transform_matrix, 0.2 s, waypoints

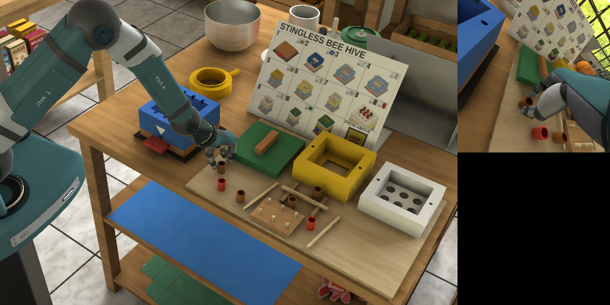R 333 502 48, 1 3 -100, 51 86 3, 17, tips 16 25 125, 15 68 126, 6 45 66. Base. Camera 825 -492 1053, -32 68 -66, 89 46 4
matrix: -0.860 0.510 0.010 0.333 0.510 0.860 0.032 0.502 0.007 0.032 -0.999 0.048; gripper: 0.017; thumb: 0.016 0.025 0.125; index: 0.015 0.068 0.126; middle: 0.006 0.045 0.066
base: 0.000 0.000 0.000

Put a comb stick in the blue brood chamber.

matrix: -0.860 0.510 0.011 0.333 0.510 0.860 0.032 0.502 0.007 0.033 -0.999 0.062; gripper: 0.015; middle: 0.006 0.042 0.072
